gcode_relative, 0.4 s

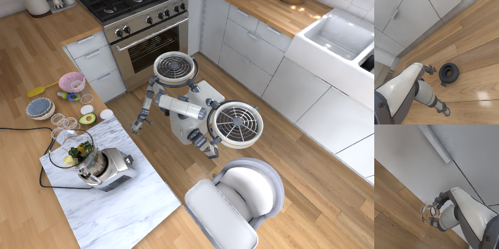R 284 -339 371, 3 -15 -99, 100 10 1, 29, tips 15 23 124, 23 68 125, 6 67 125, -10 43 55, -22 42 51. L -329 61 204, -3 -6 -100, 94 33 -5, 96, tips 15 12 123, 24 -106 124, 6 -106 125, -10 -40 66, -22 -39 60. Camera 478 535 1825, -34 -38 -86, -77 64 1

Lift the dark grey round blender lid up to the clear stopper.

T1 G91 G1 X0.1 Y0.1 Z-16.2 A0.0 B0.0 C0.0 S14.1
T2 G91 G1 X-0.2 Y0.2 Z-16.3
